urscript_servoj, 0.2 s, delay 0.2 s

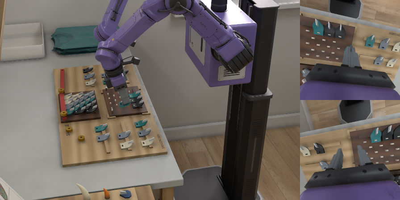R joints 138 11 30 106 -6 -68 57, 411 -114 75, -29 1 -96, 1 100 0, 46. L joints 142 -7 19 99 18 -69 39, 435 97 82, -29 1 -96, 1 100 0, 2. Torso joints 681. Base. Camera 707 1709 1044, -19 -84 -51, -98 22 0
servoj([2.4038, 0.1930, 0.5181, 1.8583, -0.1081, -1.1902, 0.9899]) # right
rq_move(129) # right
servoj([2.4825, -0.1250, 0.3302, 1.7309, 0.3173, -1.2070, 0.6809]) # left
rq_move(248) # left
set_torso([0.681])
set_base([0.000, 0.000, 0.0000])

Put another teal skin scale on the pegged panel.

servoj([2.4013, 0.3468, 0.3687, 1.7908, -0.1685, -1.2758, 0.8405]) # right
servoj([2.4753, -0.2165, 0.4841, 1.7091, 0.3315, -1.1819, 0.8347]) # left
rq_move(255) # left
set_base([0.000, 0.000, -0.0001])
